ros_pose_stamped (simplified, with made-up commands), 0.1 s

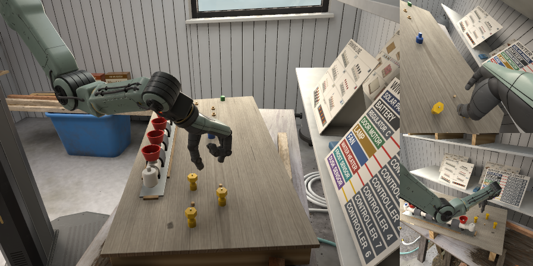R 570 -401 826, 0 1 -100, 97 24 0, 27, tips 19 24 148, 20 89 150, 8 52 89, -14 48 80. Base. Camera 396 -1098 1264, 19 88 -44, 97 -24 -7
pose: {position: {x: 0.5699, y: -0.4013, z: 0.8256}, orientation: {x: -0.615, y: -0.789, z: -0.002, w: 0.004}}
gripper: {position: 0.0274}
thumb: {thumb_x: 0.0190, thumb_y: 0.0240, thumb_z: 0.1481}
index: {index_x: 0.0196, index_y: 0.0887, index_z: 0.1497}
middle: {middle_x: 0.0078, middle_y: 0.0523, middle_z: 0.0894}
ring: {ring_x: -0.0136, ring_y: 0.0483, ring_z: 0.0796}
base: {forward: 0.0000, left: 0.0000, turn_left: 0.000}

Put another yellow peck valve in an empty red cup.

pose: {position: {x: 0.5765, y: -0.4351, z: 0.8172}, orientation: {x: -0.607, y: -0.795, z: 0.001, w: -0.001}}
thumb: {thumb_x: 0.0190, thumb_y: 0.0244, thumb_z: 0.1481}
index: {index_x: 0.0195, index_y: 0.0887, index_z: 0.1497}
middle: {middle_x: 0.0079, middle_y: 0.0524, middle_z: 0.0896}
ring: {ring_x: -0.0135, ring_y: 0.0483, ring_z: 0.0794}
base: {forward: 0.0001, left: 0.0000, turn_left: 0.000}
